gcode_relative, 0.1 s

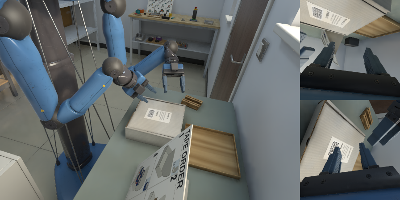R 362 105 159, 33 62 -71, 33 63 70, 45. L 438 202 168, 51 -65 -57, 80 60 3, 70. Base. Camera 688 -462 607, -40 71 -59, 84 53 7

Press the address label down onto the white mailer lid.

M2
